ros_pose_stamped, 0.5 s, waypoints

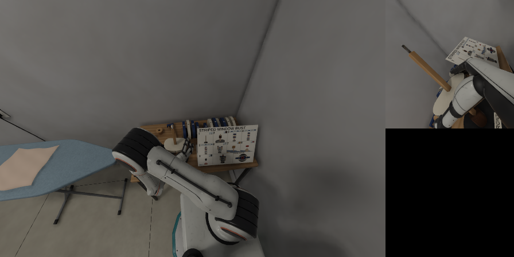R 511 201 193, 99 5 -15, 6 -99 10, 136, tips 19 -21 171, 31 153 175, 6 148 178, -21 177 161, -49 161 136. Base. Camera 17 149 920, 64 -8 -76, -13 -99 0
pose: {position: {x: 0.5109, y: 0.2008, z: 0.1932}, orientation: {x: 0.757, y: 0.056, z: 0.651, w: 0.016}}
gripper: {position: 0.1363}
thumb: {thumb_x: 0.0192, thumb_y: -0.0206, thumb_z: 0.1713}
index: {index_x: 0.0308, index_y: 0.1534, index_z: 0.1750}
middle: {middle_x: 0.0060, middle_y: 0.1479, middle_z: 0.1784}
ring: {ring_x: -0.0207, ring_y: 0.1766, ring_z: 0.1609}
little: {little_x: -0.0487, little_y: 0.1612, little_z: 0.1359}
base: {forward: 0.0000, left: 0.0000, turn_left: 0.000}

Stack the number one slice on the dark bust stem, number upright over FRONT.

pose: {position: {x: 0.5109, y: 0.2008, z: 0.0912}, orientation: {x: 0.759, y: 0.056, z: 0.649, w: 0.014}}
gripper: {position: 0.1342}
thumb: {thumb_x: 0.0194, thumb_y: -0.0116, thumb_z: 0.1738}
index: {index_x: 0.0315, index_y: 0.1589, index_z: 0.1724}
middle: {middle_x: 0.0059, middle_y: 0.1401, middle_z: 0.1788}
ring: {ring_x: -0.0206, ring_y: 0.1765, ring_z: 0.1610}
little: {little_x: -0.0495, little_y: 0.1640, little_z: 0.1334}
base: {forward: 0.0000, left: -0.0001, turn_left: 0.000}
